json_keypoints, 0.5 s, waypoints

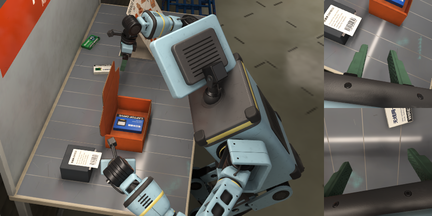R 487 -465 908, 21 0 -98, 0 -100 0, 99. L 509 223 1013, 1 -71 -70, -100 -1 -1, 36. Base. Camera 495 1158 2213, -9 -70 -70, -100 7 6
{"right": {"points": [462.3, -465.9, 1025.7, 487.3, -405.7, 908.7, 487.3, -525.0, 908.1]}, "left": {"points": [507.0, 308.0, 1097.3, 480.5, 222.6, 1012.4, 536.9, 223.1, 1013.1]}, "base": [0.0, 0.0, 0.000]}

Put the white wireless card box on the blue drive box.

{"right": {"points": [526.6, -526.7, 1006.4, 548.5, -460.1, 889.3, 555.0, -589.9, 888.8]}, "left": {"points": [506.6, 308.2, 1097.5, 480.1, 222.8, 1012.6, 536.5, 223.3, 1013.3]}, "base": [0.1, 0.0, 0.000]}
